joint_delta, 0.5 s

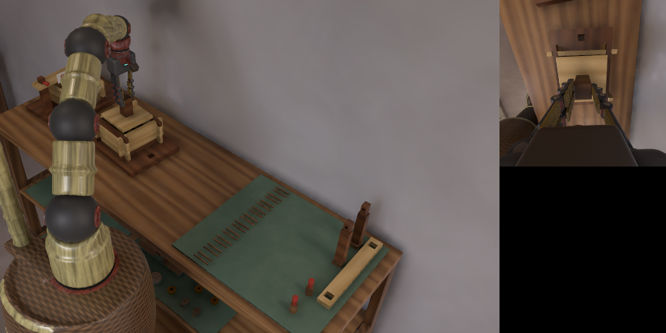R joints -41 39 18 58 1 64 -46, 598 492 1019, 0 1 -100, 100 -7 -1, 35. Torso joints 249. Base. Camera -428 -868 2161, 60 45 -66, 64 -77 5

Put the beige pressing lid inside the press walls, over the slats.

R500504504501500490500490
